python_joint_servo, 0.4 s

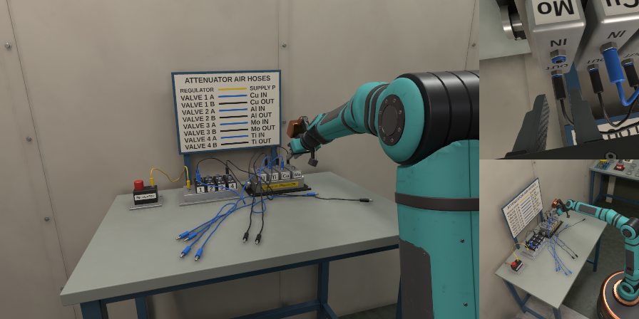R joints 19 9 94 41 31 -52, 890 -198 125, 81 9 -58, -12 99 -1, 24. Camera -80 308 380, 93 -27 -24, -29 -96 -4
arm.servo_j([0.324, 0.155, 1.648, 0.721, 0.547, -0.915])
arm.gripper.move(0.024)

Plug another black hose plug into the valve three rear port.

arm.servo_j([0.417, 0.135, 1.508, 0.496, 1.078, -0.948])
